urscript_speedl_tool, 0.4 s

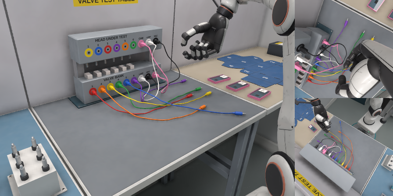R 143 250 915, -86 38 -34, 26 90 36, 13, tips 25 42 155, 24 91 157, 9 62 106, -14 57 94, -30 56 85. Base. Camera 1312, 1 45 89, 100 -1 0

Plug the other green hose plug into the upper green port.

speedl(in_tool([-0.077, 0.204, -0.141, -0.65, -0.47, -1.00]), a=5)
rq_move(232)
set_thumb([0.000, 0.000, 0.000])
set_index([0.000, 0.000, 0.000])
set_middle([0.000, 0.000, 0.000])
set_ring([0.000, 0.000, 0.000])
set_little([0.000, 0.000, 0.000])
set_base([0.000, 0.000, 0.000])
